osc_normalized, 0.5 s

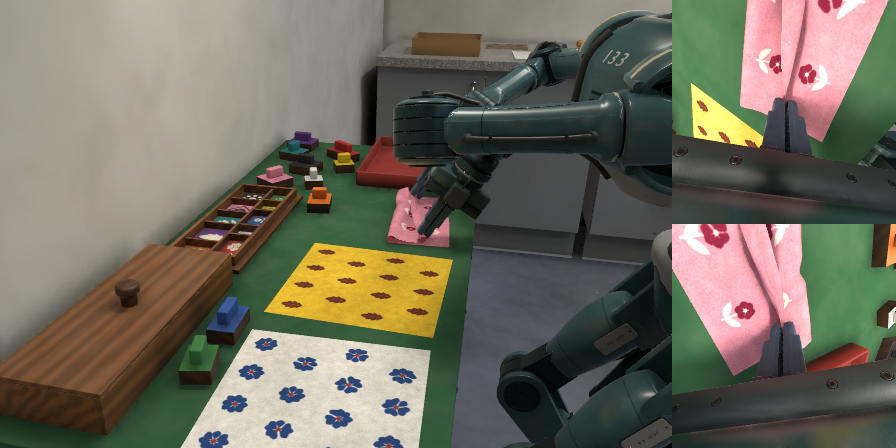R 416 -236 25, 52 9 -85, 84 14 53, 2. L 377 -49 22, 52 4 -85, -85 -6 -52, 2. Base. Camera 279 1020 490, 22 -89 -40, -97 -24 0

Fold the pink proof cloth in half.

[-0.014, 0.002, 0.006, 0.000, 0.000, 0.000, 0.67, -0.013, -0.003, 0.006, 0.000, 0.000, 0.000, 0.66, 0.000, 0.000, 0.000]
